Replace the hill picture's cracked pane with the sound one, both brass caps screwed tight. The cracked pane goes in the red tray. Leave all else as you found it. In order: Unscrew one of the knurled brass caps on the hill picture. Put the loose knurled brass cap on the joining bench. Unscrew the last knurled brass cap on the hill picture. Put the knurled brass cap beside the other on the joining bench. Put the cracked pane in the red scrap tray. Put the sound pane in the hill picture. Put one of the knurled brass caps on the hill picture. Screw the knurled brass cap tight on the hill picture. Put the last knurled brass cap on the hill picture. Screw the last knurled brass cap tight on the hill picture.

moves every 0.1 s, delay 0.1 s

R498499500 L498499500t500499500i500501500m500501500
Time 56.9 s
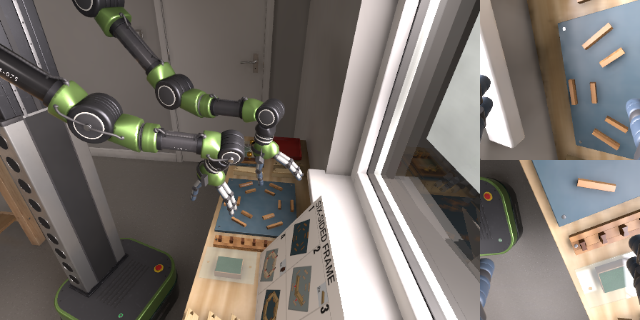C533 R479649414500600500591500458126t500425646i512574647m488574647e412569403 L535638433543588480420548537126t500575645i512426647m488426647e446575474

R499501497500501496500 L495500504t500491500i500509500m500509500
R500505494500502491500 L489501510t500488500i500512500m500512500
R498507489500503484500 L482503518501499500500t500489500i500511500m500511500
R492505485500504478500 L475505524501498500500t500489500i500511500m500511500
R486501482500504475500 L471506528501498500500t500489500i500511500m500511500
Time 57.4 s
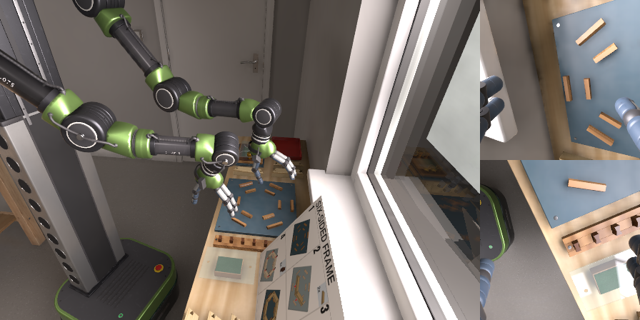C533 R480651411514599500589487455126t500425646i512574647m488574647e401579402 L531639437544588480420548537105t500562646i512440647m488440647e441580477

R474492480499504473500 L465508534501497500500t500489500i500511500m500511500
R462483478499505474500 L460510540502496500500t500489500i500511500m500511500
R454478473497507477500 L456512546502496499500t500489500i500511500m500511500
R450478467496510482500 L453512548502495497500t500489500i500511500m500511500
R451480461494513488500 L452513550502495497500t500489500i500512500m500512500
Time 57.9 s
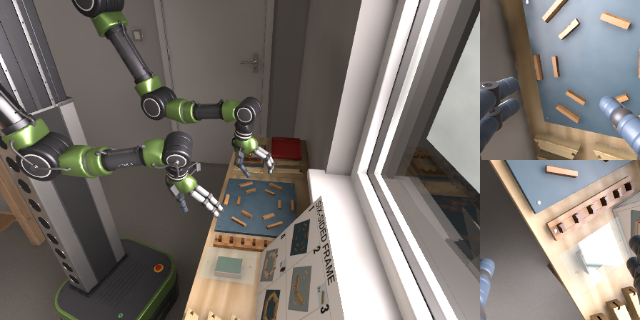C533 R466645402546589494575458449126t500425646i512574647m488574647e368596399 L515643454545588484419548533072t500545646i512456647m488456647e423592487

R452483458494516491500 L452513549502494498500t500489500i500512500m500512500
R453484456494518494500 L452513550503494499500t500488500i500512500m500512500
R453486456493519496500 L452513550503494500500t500491498i500507499m500507499
R454485457493520497500 L452513550503495500500t500498500i500502500m500502500
R454485457494520498500 L452512550503495500500t500492498i500506499m500506499
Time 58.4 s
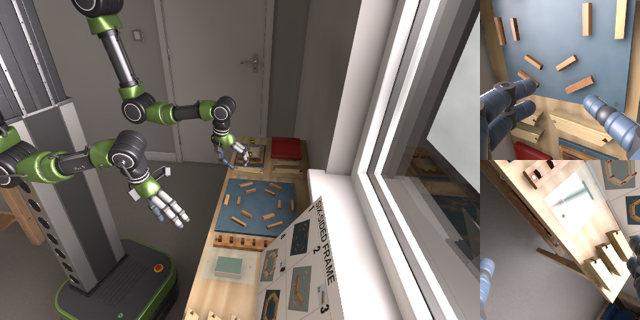C533 R447639384550583475557447438126t500425646i512574647m488574647e346600400 L496649475548587491417549529044t500531645i512470646m488470646e401599497

R455485457494521498500 L454512548503495501500t500480494i500516496m500516496
R455485457495521499500 L457511544503496502500t500496500i500503500m500503500
R455486457495521500500 L464509536503497503500t500506502i500497501m500497501
R455486457496521500500 L472507528502498504500i500492502m500492502
R455486457496521500500 L483504518
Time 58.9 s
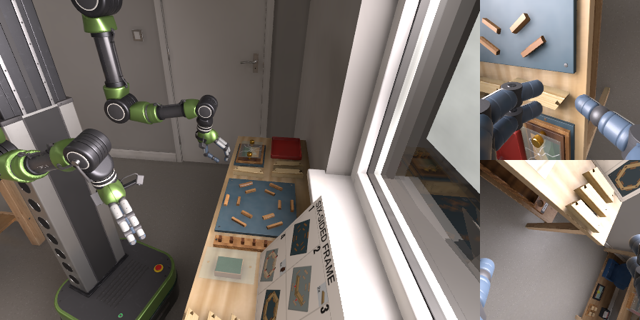C533 R429633366541580456537442428126t500425646i512574647m488574647e333600403 L480653492546589496415545526038t500528645i512473646m488473646e384600501

R455485457497521499500 L491502510
R455485457498521499500
R454485456499520498500
R453484456500519497500
R453484455500518496500
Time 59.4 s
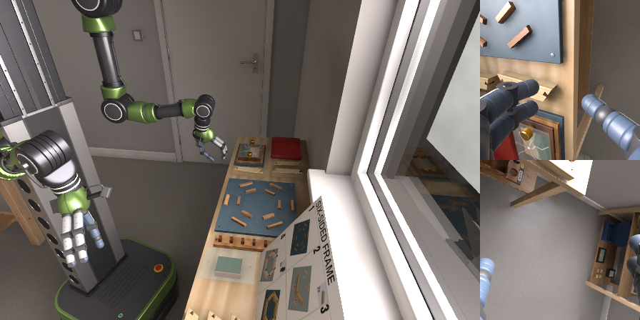C533 R412627350530579446516440422126t500425646i512574647m488574647e328599408 L478654494545589497414544526042t500530646i512471646m488471646e383600501

R452484455499517494500
R452485455498516492500
R451485454497514490500
R452484454496512488500
R453485456496511489500
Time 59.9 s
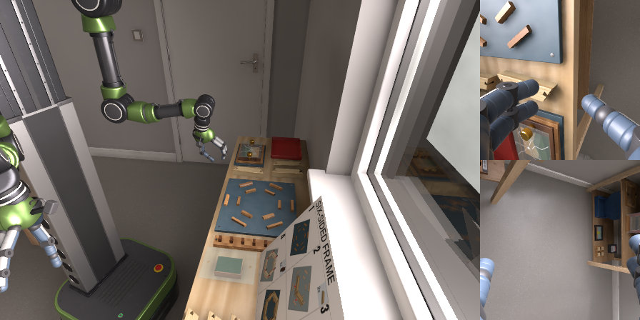C533 R393621331525575439492439421126t500425646i512574647m488574647e329598416 L478654494544590497414544526042t500530646i512471646m488471646e383600501

R456486459496509490500
R462488465496507492500
R470490472497505494500
R480494482
hold
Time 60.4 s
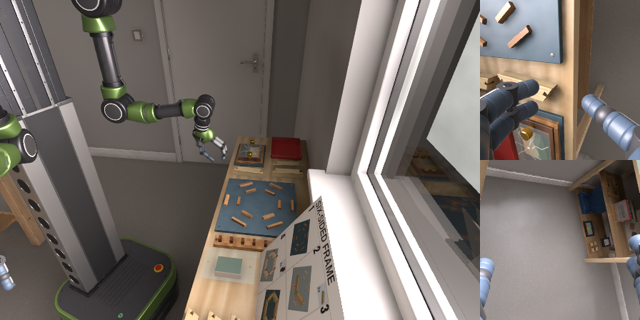C533 R376616316528569433476438426126t500425646i512574647m488574647e337598418 L478654494544590497414544526042t500530646i512471646m488471646e383600501

hold
R498499499499501500500
R499499500
hold
hold
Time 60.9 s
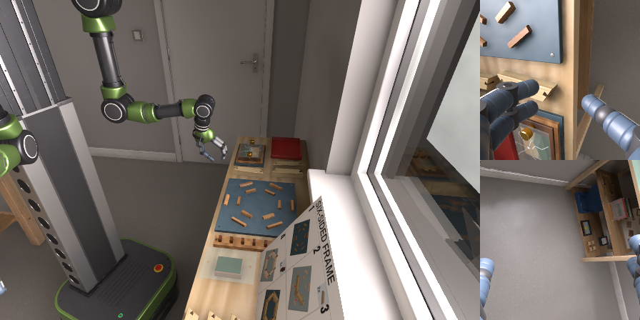C533 R376615315527568432475437427126t500425646i512574647m488574647e337599417 L478654494544590497414544526042t500530646i512471646m488471646e383600501

hold
hold
L498499501
R498499501
hold
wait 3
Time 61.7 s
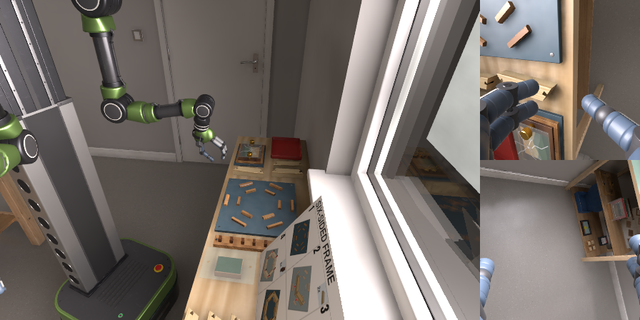C533 R375615315527568432475437427126t500425646i512574647m488574647e337598418 L478654495544590497414544526042t500530646i512471646m488471646e383600501

R499496500e500497499 L499496500e501497500
R499490500e500490499 L499489500e501490500
R499480500e500482499 L499480500e501482500
R499472501e501476498 L499472500e501476500
R499468501e501474498 L499468500e501473500
R499468501e501473498 L499468501e501473500
